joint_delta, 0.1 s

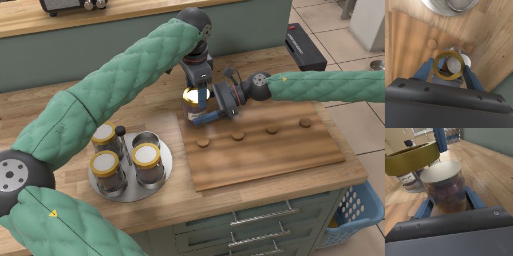R joints 93 20 -98 89 -19 24 -73, 811 259 46, -2 97 -26, 100 2 0, 72. L joints 123 45 -112 98 113 -90 150, 782 255 143, -2 0 -100, 98 20 -2, 71. Torso joints 499. Camera 82 365 811, 65 -9 -75, -18 -98 -5

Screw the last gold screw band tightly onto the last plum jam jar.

R502500500501500500501491 L492485495468492511521492 T499
